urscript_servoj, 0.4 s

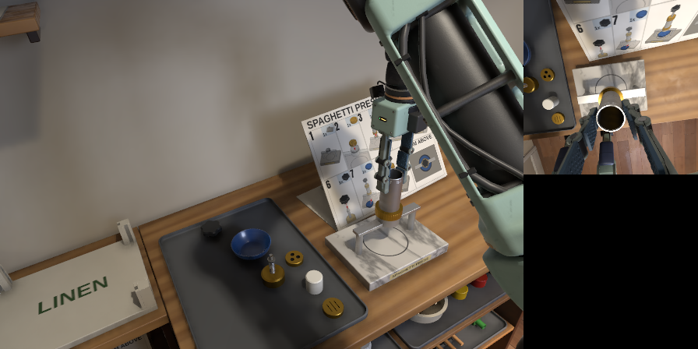R joints -12 41 -54 100 38 60 118, 475 -220 211, 0 1 -100, 11 -99 -1, 43. Torso joints 411. Base. Camera 1 288 679, 76 -33 -55, -46 -88 -10
servoj([-0.2152, 0.7115, -0.9439, 1.7449, 0.6623, 1.0457, 2.0619])
rq_move(175)
set_torso([0.411])
set_base([0.000, 0.000, 0.0000])

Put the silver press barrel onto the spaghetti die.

servoj([-0.2137, 0.7121, -0.9433, 1.7439, 0.6622, 1.0465, 2.0650])
rq_move(153)
